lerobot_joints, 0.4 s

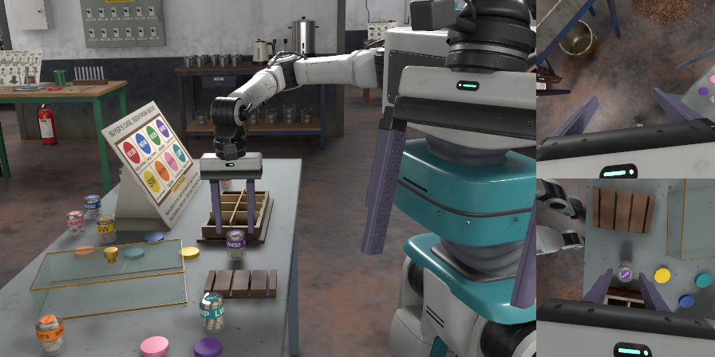R joints 81 61 -93 112 -98 82 -19, 412 -280 74, -1 0 -100, 94 -33 0, 60. L joints 114 85 -81 122 -87 110 -115, 366 424 321, 26 15 -95, 50 -87 0, 128. Torso joints 404. Base. Camera 615 782 539, -24 -92 -31, -96 27 -3
{"right_j1.pos": 80.7, "right_j2.pos": 60.9, "right_j3.pos": -92.9, "right_j4.pos": 112.4, "right_j5.pos": -98.2, "right_j6.pos": 81.8, "right_j7.pos": -18.7, "right_grip.pos": 47, "left_j1.pos": 114.3, "left_j2.pos": 85.5, "left_j3.pos": -81.2, "left_j4.pos": 122.3, "left_j5.pos": -86.7, "left_j6.pos": 109.9, "left_j7.pos": -115.3, "left_grip.pos": 100, "t1.pos": 403.7, "forward.pos": 0.0, "left.pos": 0.0, "turn_left.pos": 0.0}

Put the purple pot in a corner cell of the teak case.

{"right_j1.pos": 78.6, "right_j2.pos": 60.6, "right_j3.pos": -93.8, "right_j4.pos": 111.6, "right_j5.pos": -100.3, "right_j6.pos": 79.5, "right_j7.pos": -18.8, "right_grip.pos": 47, "left_j1.pos": 114.3, "left_j2.pos": 85.5, "left_j3.pos": -81.2, "left_j4.pos": 122.3, "left_j5.pos": -86.7, "left_j6.pos": 109.9, "left_j7.pos": -115.3, "left_grip.pos": 100, "t1.pos": 403.7, "forward.pos": 0.0, "left.pos": 0.0, "turn_left.pos": 0.0}
